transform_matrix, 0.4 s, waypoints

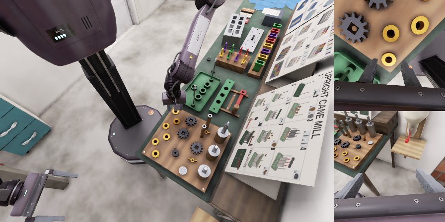R 462 -284 214, 47 67 -57, 82 -57 0, 110. L 295 233 43, 0 0 -100, -49 -87 0, 49. Base. Camera 680 18 766, -47 20 -86, 53 84 -9
right matrix: 0.327 0.821 0.469 0.462 0.470 -0.571 0.673 -0.284 0.820 0.001 -0.573 0.214; gripper: 0.110
left matrix: 0.870 -0.493 0.003 0.295 -0.493 -0.870 0.001 0.233 0.002 -0.003 -1.000 0.043; gripper: 0.049
base: 0.000 0.000 0.000

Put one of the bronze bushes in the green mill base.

right matrix: 0.326 0.821 0.469 0.462 0.471 -0.571 0.673 -0.284 0.820 0.001 -0.573 0.213
left matrix: 0.870 -0.493 0.002 0.294 -0.493 -0.870 0.002 0.236 0.001 -0.003 -1.000 0.014
